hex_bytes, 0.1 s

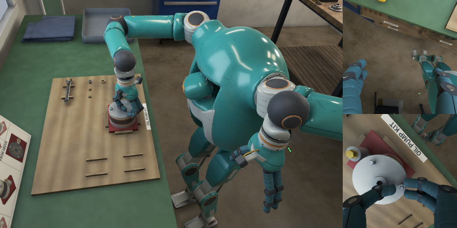R -115 732 750, 1 100 -1, 85 -1 -53, 13, tips 0 -15 129, 12 14 131, -12 14 130. L 238 557 358, -1 100 -1, -43 0 90, 126, tips 0 75 145, 12 -74 147, -12 -74 147. Base. Camera 822, 5 69 72, 100 -7 0

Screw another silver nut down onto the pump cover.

80080080080380A571E65800800800800800800800800800800800800800800800000800800800800800800800800800800800800
